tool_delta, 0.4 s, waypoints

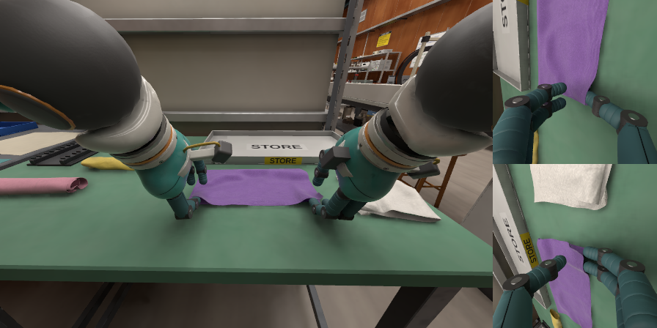R 131 179 260, -7 79 61, -5 61 -79, 22, tips 0 -20 145, 12 19 147, -12 19 146. L -92 180 267, 6 79 61, 6 61 -79, 23, tips 0 20 145, 12 -19 146, -12 -19 146. Base. Head 0 26. Camera 211, 0 43 90, 100 0 0

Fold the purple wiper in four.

R501522475500500500499t500499500i500500500m500500500 L498522475500500500501t500501500i500500500m500500500 B500500500
